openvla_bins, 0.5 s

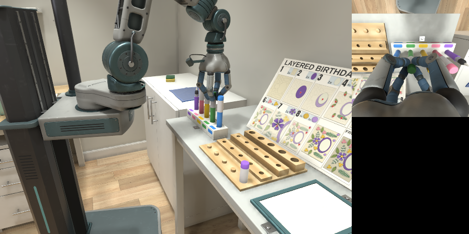R 141 -78 867, 3 92 38, 42 -36 83, 14, tips 0 -14 156, 18 0 156, 0 19 156, -15 0 156. Base. Camera 406, -3 -92 -38

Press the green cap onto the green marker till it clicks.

128 126 127 128 128 128 38 128 106 139 160 128 147 128 160 147 98 128 147 128 128 128
